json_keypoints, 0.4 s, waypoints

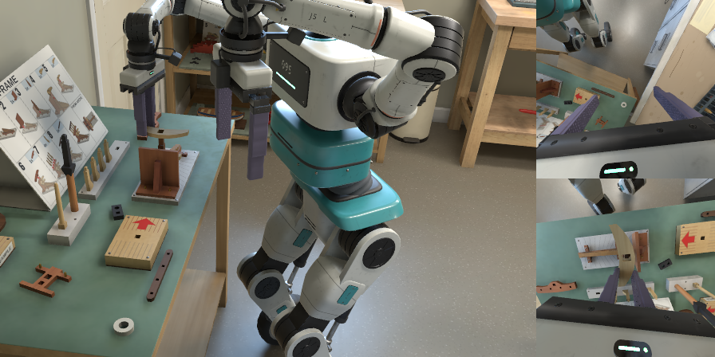R 436 -186 165, 0 0 -100, 71 70 0, 28. L 408 345 379, 0 0 -100, 0 100 0, 128. Base. Camera 742 1129 864, -38 -76 -53, -91 42 6
{"right": {"points": [436.0, -185.8, 284.7, 419.3, -202.5, 164.6, 453.3, -169.3, 164.7]}, "left": {"points": [407.9, 345.2, 498.9, 407.9, 419.2, 378.9, 407.9, 271.2, 378.9]}, "base": [0.0, 0.0, 0.000]}

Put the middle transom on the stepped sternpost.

{"right": {"points": [436.1, -185.8, 276.7, 429.1, -193.0, 156.6, 443.6, -178.8, 156.7]}, "left": {"points": [407.8, 344.6, 499.1, 407.9, 418.7, 379.1, 407.9, 270.7, 379.1]}, "base": [0.1, -0.1, 0.000]}
